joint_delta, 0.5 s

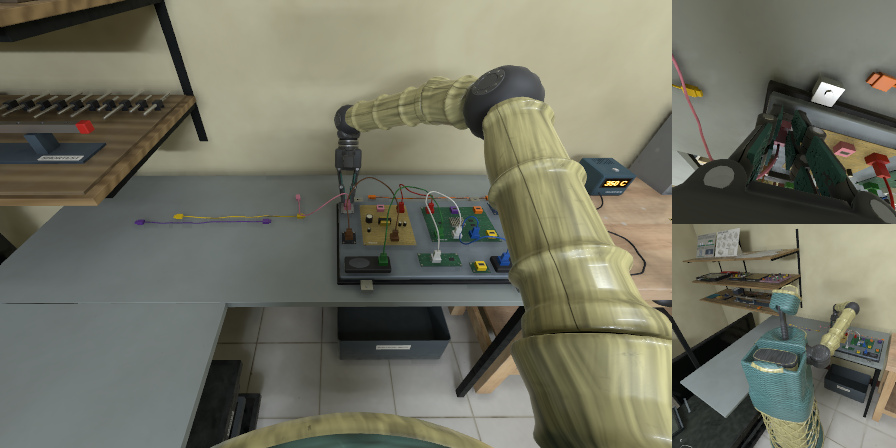R joints 108 21 40 61 -36 -86 -149, 870 -218 921, -43 10 -90, -21 -98 -1, 15. Torso joints 639. Base. Head -12 42. Camera 132 -18 1494, 72 -16 -67, -21 -98 0

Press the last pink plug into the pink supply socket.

R505501499505496509502515 B500500500
